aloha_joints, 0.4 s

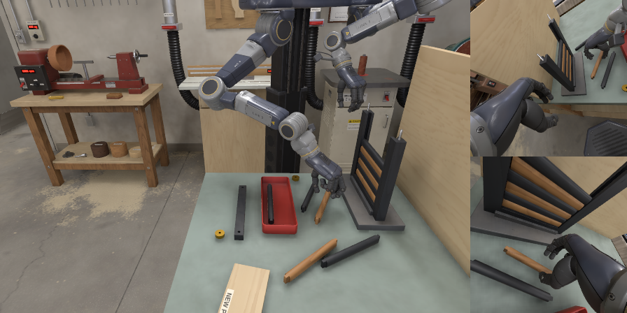R joints 84 50 -113 95 55 -40 -15, 435 -229 59, 0 0 -100, 82 57 0, 36, tips 14 21 124, 24 72 126, 6 72 125, -10 41 66, -21 39 59. L joints -14 106 -116 132 65 -92 149, 254 2 247, -1 0 -100, -100 0 1, 33, tips 15 -23 124, 23 -71 125, 6 -70 125, -10 -41 66, -22 -39 59. Torso joints 691. Base. Camera 973 -791 578, -80 37 -47, 44 90 -3
[-0.249, 1.846, -2.017, 2.298, 1.128, -1.601, 2.600, 0.34, 0.015, -0.023, 0.124, 0.023, -0.071, 0.125, 0.006, -0.070, 0.125, -0.010, -0.041, 0.066, -0.022, -0.039, 0.059, 1.464, 0.865, -1.965, 1.662, 0.965, -0.698, -0.255, 0.37, 0.014, 0.021, 0.124, 0.024, 0.072, 0.126, 0.006, 0.072, 0.125, -0.010, 0.041, 0.066, -0.021, 0.039, 0.059, 0.691, 0.000, 0.000, 0.000]

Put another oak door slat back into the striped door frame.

[-0.250, 1.845, -2.018, 2.298, 1.127, -1.602, 2.601, 0.35, 0.015, -0.023, 0.124, 0.023, -0.071, 0.125, 0.006, -0.070, 0.125, -0.010, -0.041, 0.065, -0.022, -0.039, 0.059, 1.463, 0.854, -1.976, 1.641, 0.961, -0.680, -0.268, 0.37, 0.015, 0.021, 0.124, 0.024, 0.073, 0.125, 0.006, 0.071, 0.125, -0.010, 0.041, 0.066, -0.021, 0.039, 0.059, 0.691, 0.000, 0.000, 0.000]
